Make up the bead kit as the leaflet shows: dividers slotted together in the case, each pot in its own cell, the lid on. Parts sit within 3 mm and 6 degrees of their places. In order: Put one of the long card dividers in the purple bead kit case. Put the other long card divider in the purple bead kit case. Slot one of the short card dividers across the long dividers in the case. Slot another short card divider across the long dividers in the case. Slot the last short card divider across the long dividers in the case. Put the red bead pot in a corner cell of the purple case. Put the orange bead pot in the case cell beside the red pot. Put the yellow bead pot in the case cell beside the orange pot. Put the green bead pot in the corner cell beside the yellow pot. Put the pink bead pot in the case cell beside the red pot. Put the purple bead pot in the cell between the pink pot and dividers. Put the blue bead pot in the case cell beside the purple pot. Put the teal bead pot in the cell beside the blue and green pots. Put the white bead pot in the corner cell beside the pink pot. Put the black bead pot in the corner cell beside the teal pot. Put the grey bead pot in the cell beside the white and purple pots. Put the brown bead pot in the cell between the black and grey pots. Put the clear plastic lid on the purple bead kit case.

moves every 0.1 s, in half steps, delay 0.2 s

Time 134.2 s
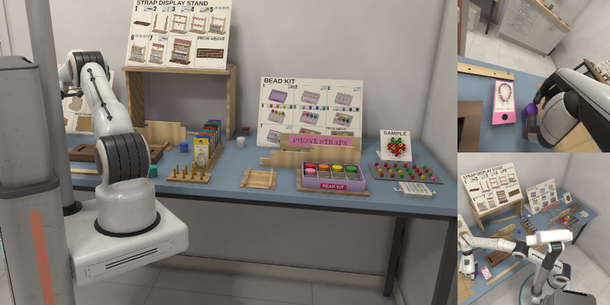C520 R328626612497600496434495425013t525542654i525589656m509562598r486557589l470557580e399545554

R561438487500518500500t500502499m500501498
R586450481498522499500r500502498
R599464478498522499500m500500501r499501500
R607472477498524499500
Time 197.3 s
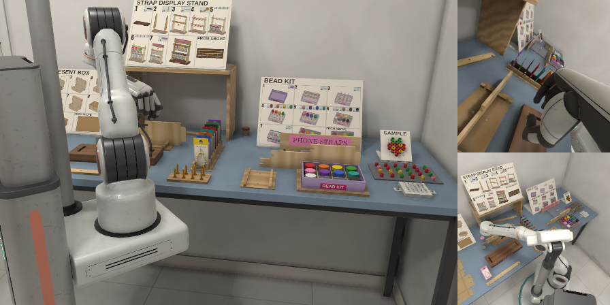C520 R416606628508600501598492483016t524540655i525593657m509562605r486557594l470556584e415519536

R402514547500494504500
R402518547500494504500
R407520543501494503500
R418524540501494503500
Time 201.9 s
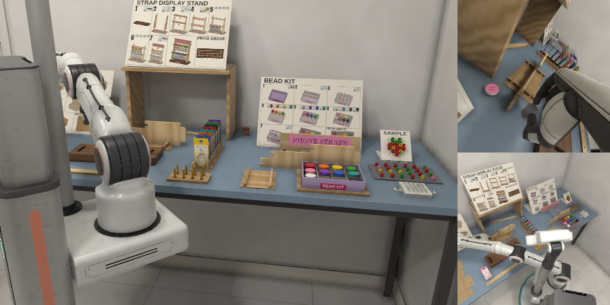C520 R377616646505600500600495491013t524541654i525589657m509562593r486558584l470558575e396547554

R594470451498510499500
R600472450498510499500r500501499
R597476451498510499500
R599478452498510499500
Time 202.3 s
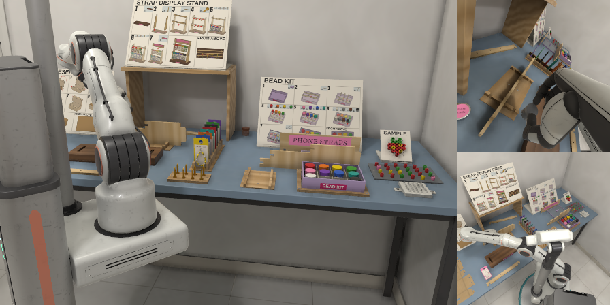C520 R396609637504600500599496485014t524541654i525589657m509563592r485559582l469559574e408527544

R600478450498510499500
R599478452499510497500
R597478451498510496500
R599480452497510498500
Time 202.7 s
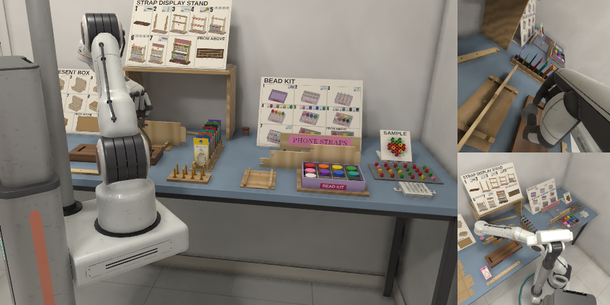C520 R417604626503600500597497478014t524541654i525589657m509563592r486560582l469559574e420515532

R600480453498510499500
R599480452499510497500
R597480451499510497500
R599480452498510496500
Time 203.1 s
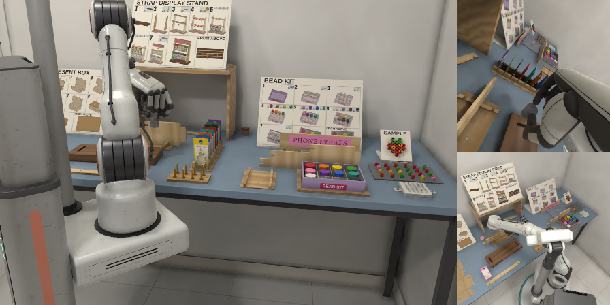C520 R439600615503600500596497471014t524541654i525589656m509563592r486560582l469559574e428509521

R599480452498510496500
R600482450499510497500
R599484452498510499500
R599486452498510499500
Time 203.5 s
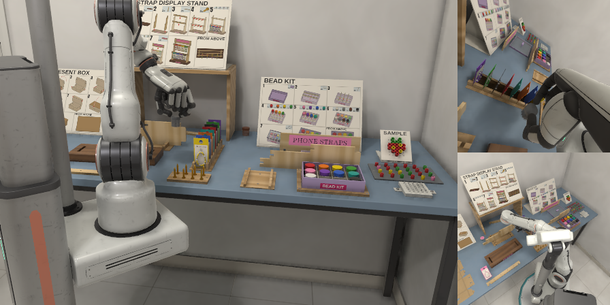C520 R460596604503600499593497464014t524541654i525589656m509563592r486560582l469559574e435505511

R601490451499510497500
R601494451499510497500
R600500453498510496500
R599504452498510496500
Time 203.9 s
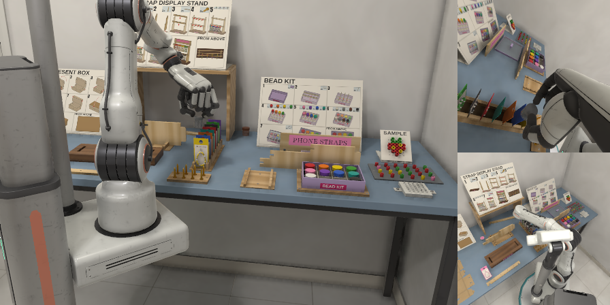C520 R481594594502600499591498458014t524541654i525589656m509563592r486560582l469559574e438503503

R599504452499508497500
R600506450499508497500
R601508451500510496500
R600508453500510496500
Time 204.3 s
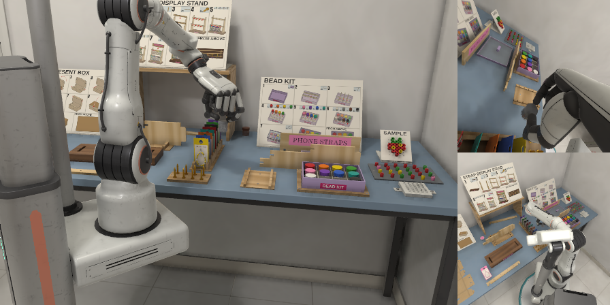C520 R503596583502600499588498452014t524541654i525589656m509563592r486560582l469559574e440503500

R601508451499510497500
R599508452499510497500
R600510450498510496500
R602510449498510496500
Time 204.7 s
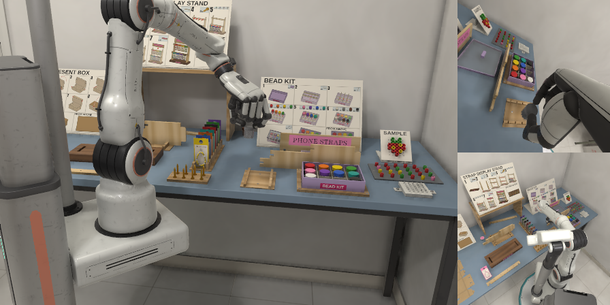C520 R524598572502600499584498445014t524541654i525589656m509563592r486560582l469559574e444503501

R600510453499508497500
R600510453500508496500
R599512452500510496500
R599514452499510497500
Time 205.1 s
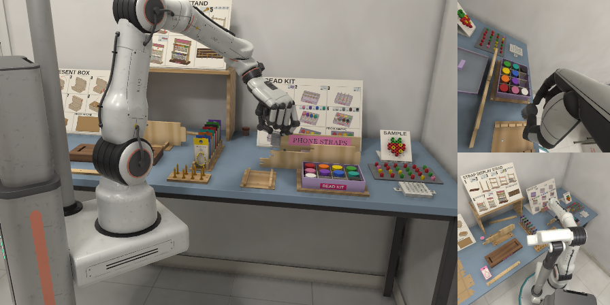C520 R546601562501600499580498440014t524541654i525589656m509563592r486560582l469559574e451505505

R600518450499510497500
R599524452498510496500
R585536460498508496500
R565548469499508497500
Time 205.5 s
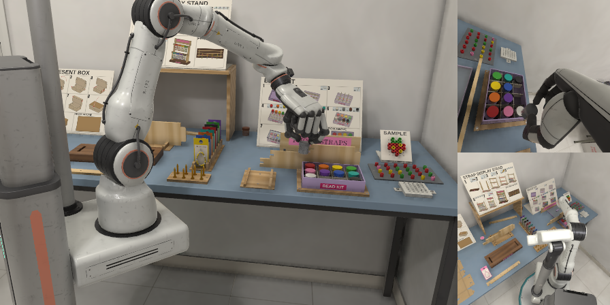C520 R567605551501600499575498434014t524541654i525589656m509563592r486560582l469559574e463508509

R539550481
R517546491500502496500
R504528498
R500510500
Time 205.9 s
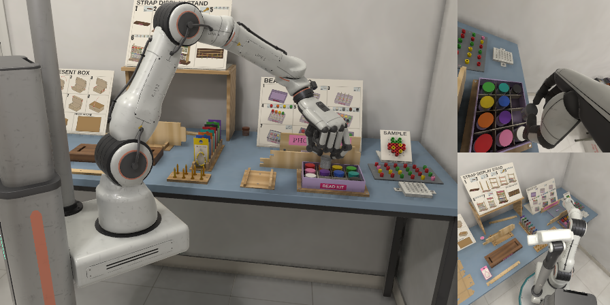C520 R579615545501600498572498431014t524541654i525589656m509563592r486560582l469559574e471512512

Rt501504499
Rt501503499i500498499m500500501r500500501l501499501
Rm500499502r500500502l501499502
Rm500499503r500499503l501499503
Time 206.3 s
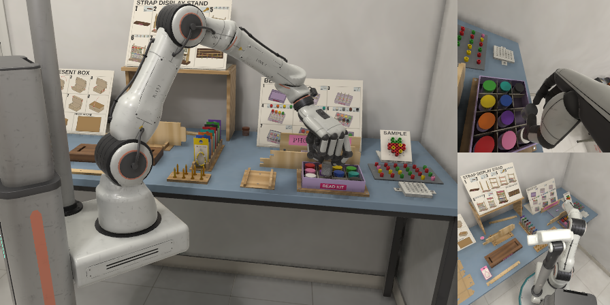C520 R579618545503600498572497431014t525542655i525589656m509563592r486560582l469559574e471513512

Rm500499503
R497498501
hold
hold
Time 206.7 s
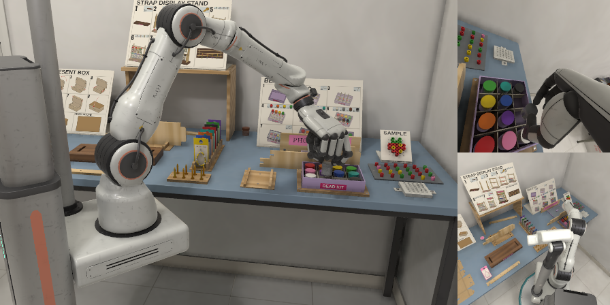C520 R579618545503600498572497431013t525542654i525589656m509562595r486559585l470558577e471513512

hold
R498502496503498499500
R498506496504496500500
R498512496505494499500
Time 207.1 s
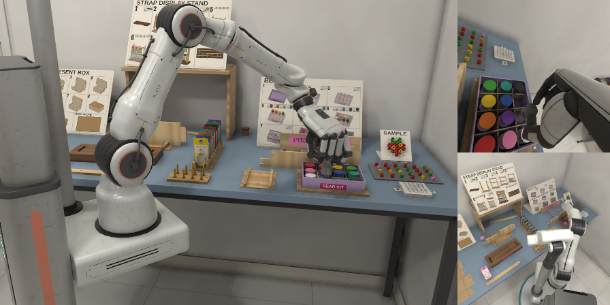C520 R579618546503600499572497431013t525542654i525589656m509562596r486559585l470558577e471512512

R498520499505494499500
R498524499
R498526499
R499526497
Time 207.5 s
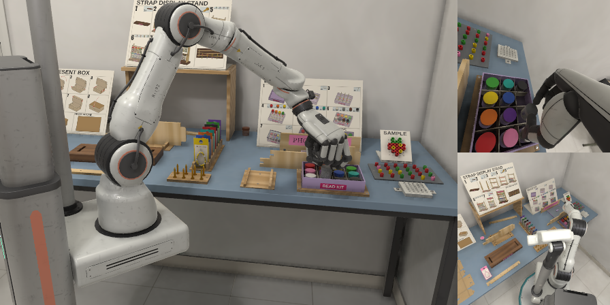C520 R579623546503600502575499434013t525542654i525589656m509562596r486559585l470558577e471512511

R498524499
R498520499
R498512499
hold
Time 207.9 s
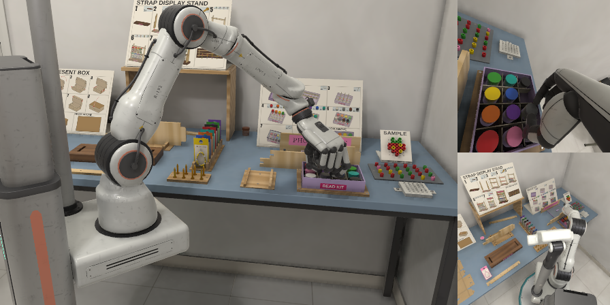C520 R579628546503600502575499433013t525542654i525589656m509562596r486559585l470558577e473513512

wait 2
Rt500501500i500499500
Rt500501500i500499500
Rt500499500i500501500
Rt500498500i500502500
Rt500497500i500503500
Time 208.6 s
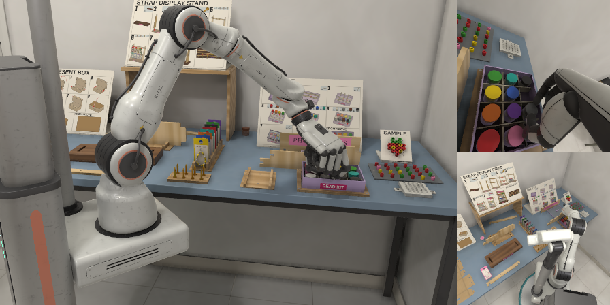C520 R579629546503600502575499433013t525542655i525589657m509562596r486559585l470558577e473514512

Rt500499500i500503500m500500504r500500503l500499502
Rm500500506r500498504l500498503
Ri499503500r500500503l501499503
R499488497r500500502l501500502
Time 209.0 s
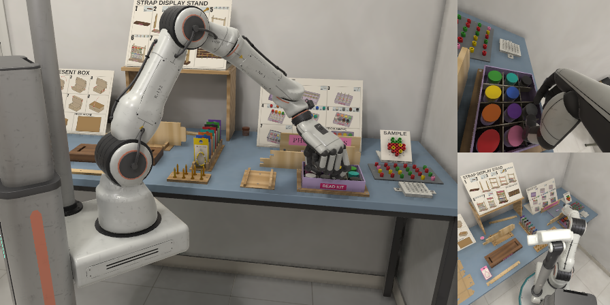C520 R579629546503600502575499434016t525539655i525592656m509562598r486558587l469557578e473514512

R499470497500498500500
R498464499500490500500r500499502l500500502
R498478499498480499500i500499500m500500502r500499502l500500502
R498488499497472498500t499500500m500500503r500500503l500500502
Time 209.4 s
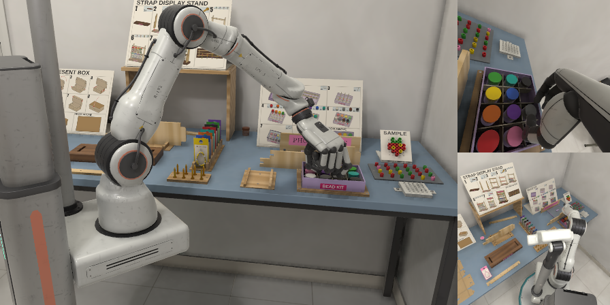C520 R579625546503600502576499435017t525540655i524594656m509562602r486558590l470556581e471512511

R497486501498466496500r500500502l501500502
R495480504498464496500m500500502r500500502
R493476508496464495500
R491476515496464495500
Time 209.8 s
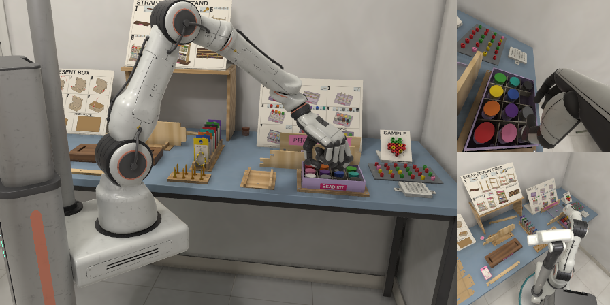C520 R578622546504600501589496454017t524540655i524594656m509562604r486557593l470556584e466509507

R488476521498464496500
R486476524498464496500l500499501
R483476529499464495500
R480478534500466496500
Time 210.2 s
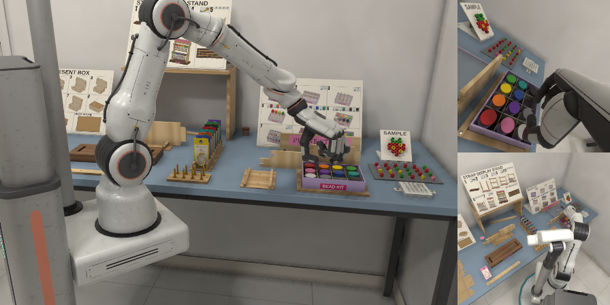C520 R577617550507600499598493480017t524540655i524594656m509562605r486557594l470556584e460506503

R477478538500464496500
R476478544500464496500
R474480547500464496500
R473482549500464496500
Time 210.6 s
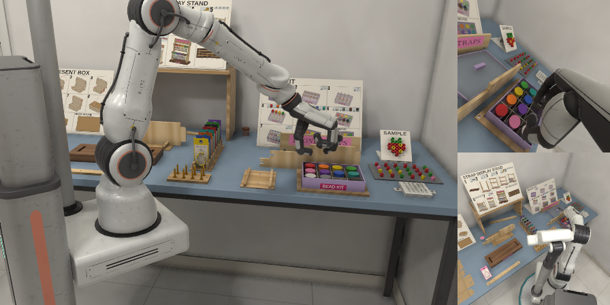C520 R573612558511599500599489508017t524540655i524594656m509562605r486557594l470555585e455505500

R473482554500464496500
R472482555502466497500
R471484557502466497500
R471486557502468497500
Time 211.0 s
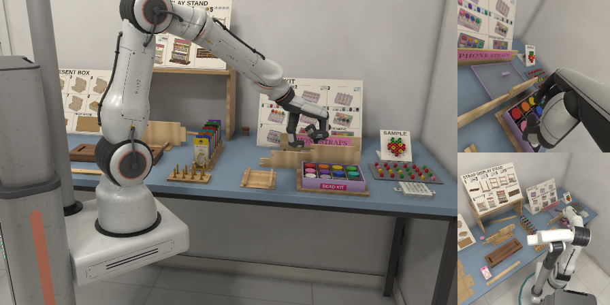C520 R567608570515599502593485535017t524540655i524593656m509562605r486557594l470555585e452504499

R472488555502470497500
R471490553504472498500
R471492553504474498500
R471494553504476498500
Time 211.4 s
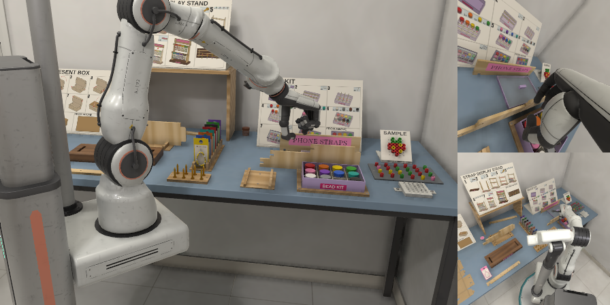C520 R561606583517598506581483556017t524540655i524593656m509562605r486557594l470555585e451504499

R469496552503476499500
R469500552503476499500
R468502553503476499500
R466504557504476498500
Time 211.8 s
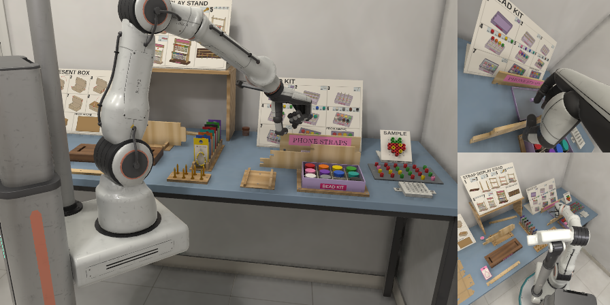C520 R556605594518598510569480570017t524540655i524593656m509562605r486557594l470555585e452504501

R464506557505474499500
R461508561504474500500
R459508569505472499500
R455510576505470499500
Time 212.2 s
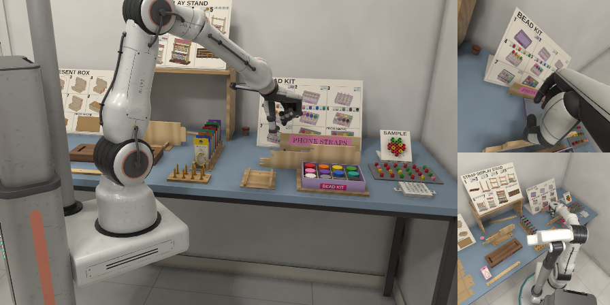C520 R548606606517597515554478581017t524540655i524593656m509562605r486557594l470555585e455505505

R451512578505468499500
R450512584505466499500
R448514588505466499500
R446514591505466499500
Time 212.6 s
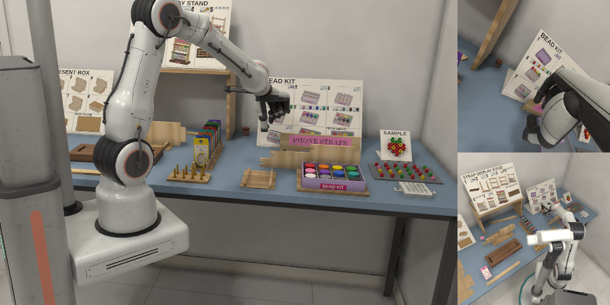C520 R539609623515597520534476591017t524540655i524593656m509562605r486557594l470555585e459508512

R447516589507468500500
R448514588507470500500
R452512581507472500500
R459510569506476501500
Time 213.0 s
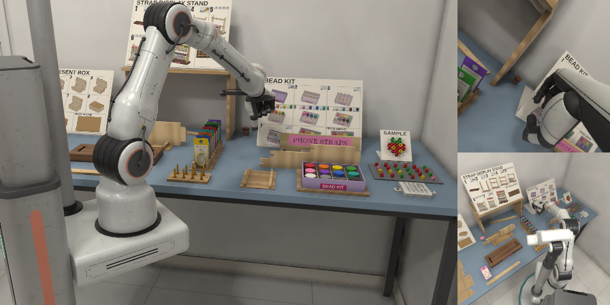C520 R528613643512596526510473596017t524540655i524593656m509562605r486557594l470555585e464514523

R468508551506482501500
R481504528506490501500
R491498511503494502500
hold
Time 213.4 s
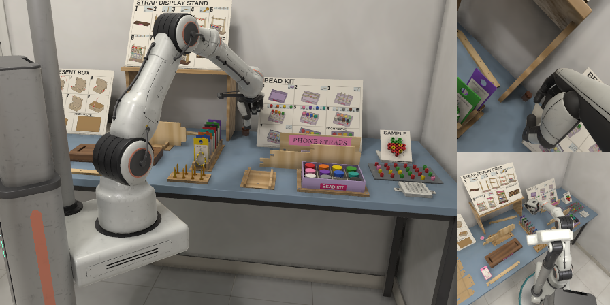C520 R520616657508595530495471595017t524540655i524593656m509562605r486557594l470555585e467519531

hold
hold
R498500499t500496500i500504500
R496500502
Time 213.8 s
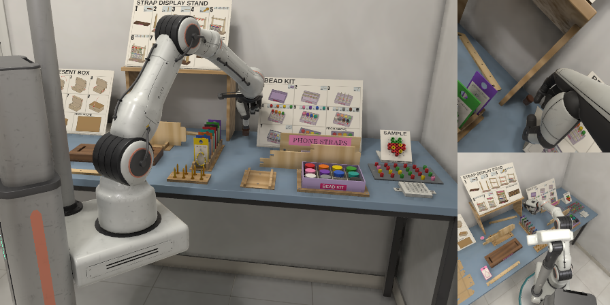C520 R519616658507595530493470595017t524540655i524593656m509562605r486557594l470555585e467519531

R495500504
R495500504501500498500
R496502507499498497500
R496502507
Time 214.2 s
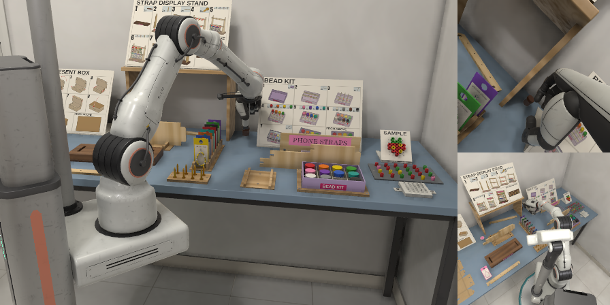C520 R519616659507595531493470595023t524536655i524597656m509562605r486557594l470555585e467520532

R496502507
R496502507501498498500
R496502507
R498502508
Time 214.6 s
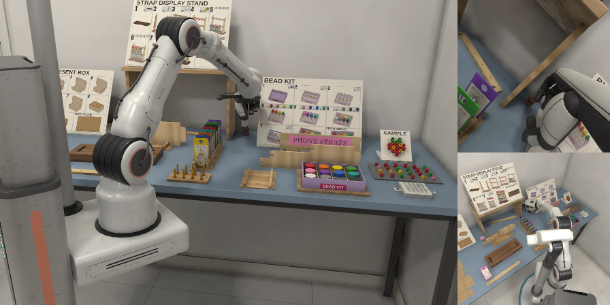C520 R518617661508595530492471595023t524536655i524597656m509562605r486557594l470555585e468521533

R498502508499500497500
R498502508
R498502508
R500502507498498499500
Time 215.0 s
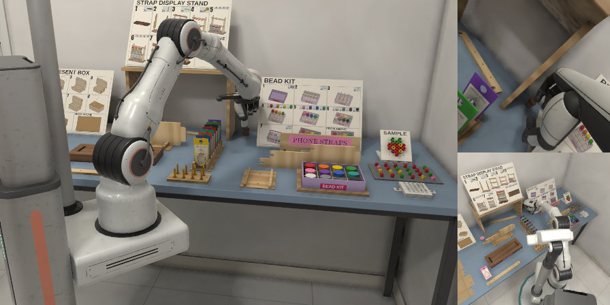C520 R517618663509595530491471595023t524536655i524597656m509562605r486557594l470555585e468522535

R500502507
R499500509
R500502507
R502502508499500497500
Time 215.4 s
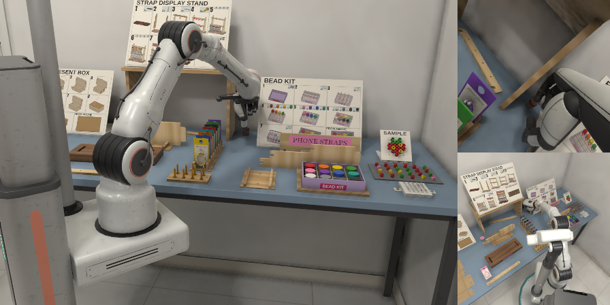C520 R517619666509595529490472596023t524536655i524597656m509562605r486557594l470555585e468524537

R502502508
R500500507498500499500
R500502507498500499500
R502500508499500497500
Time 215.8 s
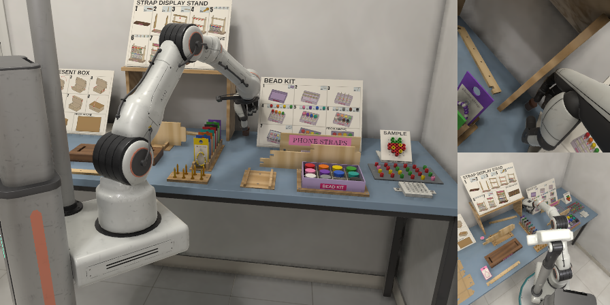C520 R518621668510596528489473596023t524536655i524597656m509562605r486557594l470555585e469526539

R502502508499502497500
R503502507
R503502507499502497500
R503500507498502496500
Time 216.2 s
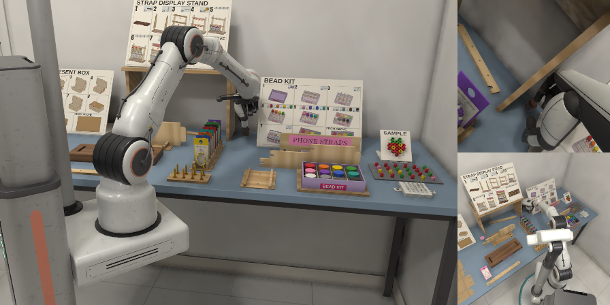C520 R518622670511596526490475596023t524536655i524597656m509562605r486557594l470555585e469527540

R502500508
R505502508498502499500
R503502507497502498500
R502502508498502496500
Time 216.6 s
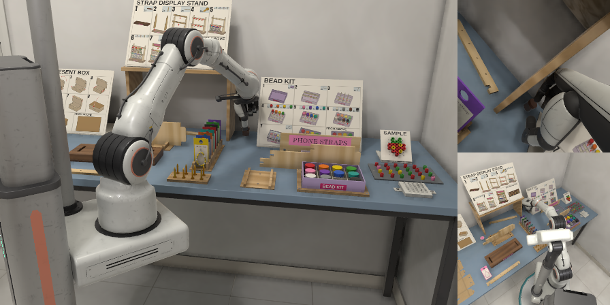C520 R519622672513596525490476597023t524536655i524597656m509562605r486557594l470555585e469529542

R502500508498502496500
R503502507
R502500508498502499500
R502500508497504498500
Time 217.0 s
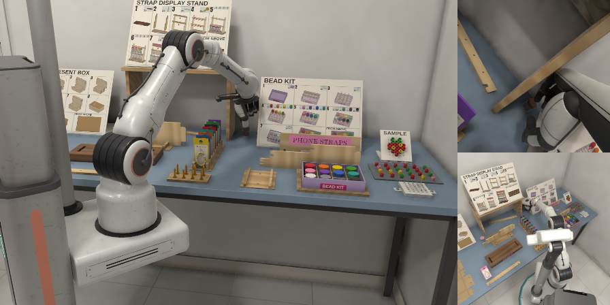C520 R520624674515596522491479597023t524536655i524597656m509562605r486557594l470555585e470531544

R502500508498504496500
R503502507498502496500
R503502507497502498500
R502502508
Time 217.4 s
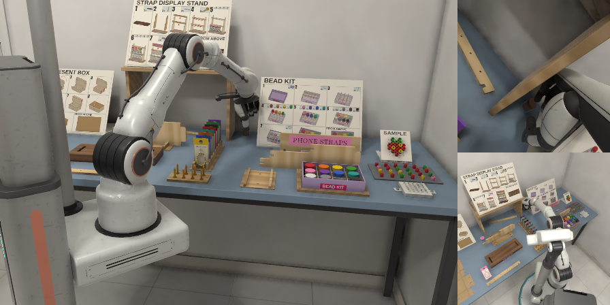C520 R521624676517597519493482598023t524536655i524597656m509562605r486557594l470555585e469533546

R502500508498502499500
R502500508497504498500
R501500510497504498500
R502500508497502498500
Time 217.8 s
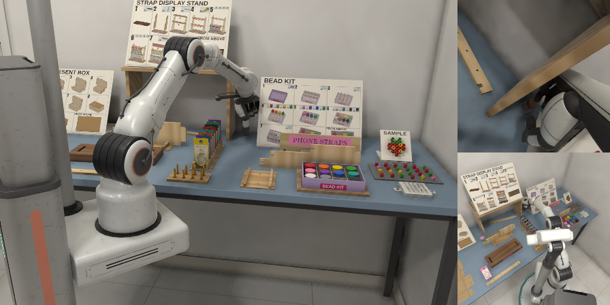C520 R522625678518597516495484599023t524536655i524597656m509562605r486557594l470555585e470535549

R503500507497502501500
R502502508497502501500
R502502508497502498500
R502500508497502498500
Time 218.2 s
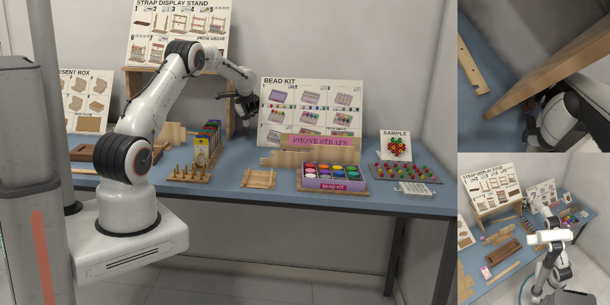C520 R523626680519597513497487599023t524536655i524597656m509562605r486557594l470555585e470538551

R502500508497502501500
R501500510497502501500
R501502510
R501500510498502499500
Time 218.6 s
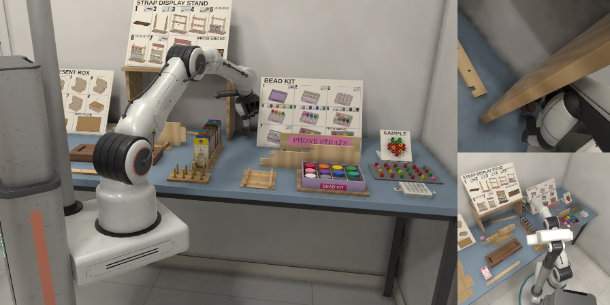C520 R523627683519598510498490600023t524536655i524597656m509562605r486557594l470555585e470542554

R502500508496502500500
R502500508
R502500508497502501500
R502500508497502501500
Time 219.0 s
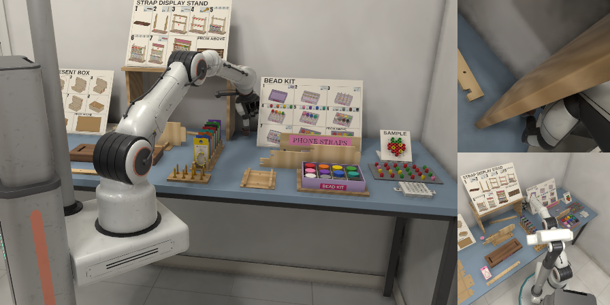C520 R524628685519598507499493600023t524536655i524597656m509562605r486557594l470555585e471547557

R501502505498502499500
R502508501
R500506500500500500500
R499506497
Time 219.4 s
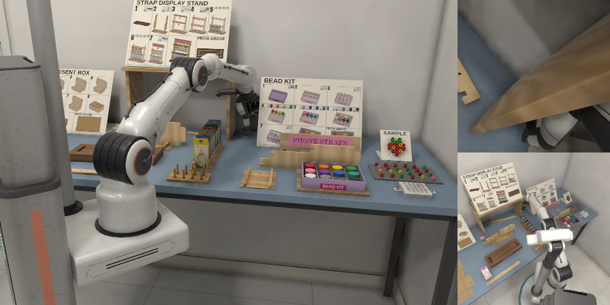C520 R524629687519598505501495600023t524536655i524597656m509562605r486557594l470555585e471550559

R499502497
hold
hold
hold
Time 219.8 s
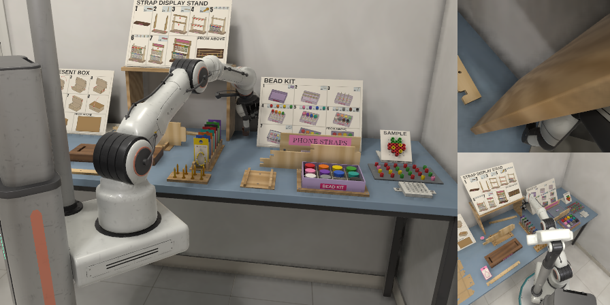C520 R524630687519598504501495600023t524536655i524597656m509562605r486557594l470555585e472551559

hold
hold
R500496496
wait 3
Rt501506500i500497500
Rt500508500i500495500
Rt500506500i500495500
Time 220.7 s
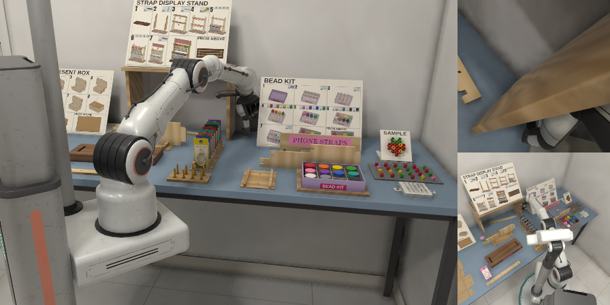C520 R524630687519598504501495600021t524537655i524597656m509562605r486557594l470555585e472551559

Rt500502500i501495500
Ri500495500
Ri500495500
Rt500498499i500499499l500500499
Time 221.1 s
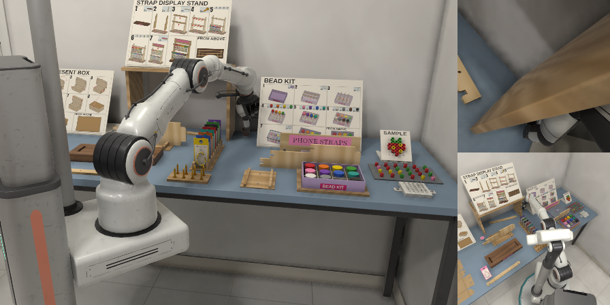C520 R524630687519598504501495600012t524543655i525591657m509562605r486557594l470555585e472551559

Rt500501498i500498498m500500496r500500496l501501497
Rm500499495l501501496
Rt501504499i501496499m500500495r500500496l501501496
Rm500500495r500500496l501501496
